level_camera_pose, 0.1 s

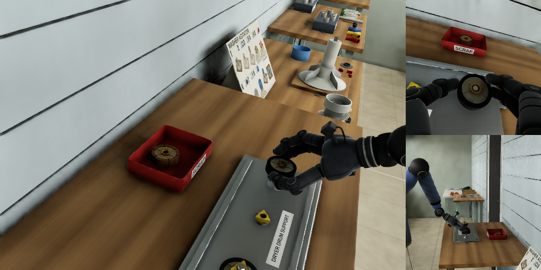R 227 468 631, -72 57 39, 36 -17 92, 53, tips 0 -38 166, 15 32 167, -15 43 169. Camera 536, 7 54 84, 99 -13 0
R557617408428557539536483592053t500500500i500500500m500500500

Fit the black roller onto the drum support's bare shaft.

R557621408428557539536483592038t500507498m500489498
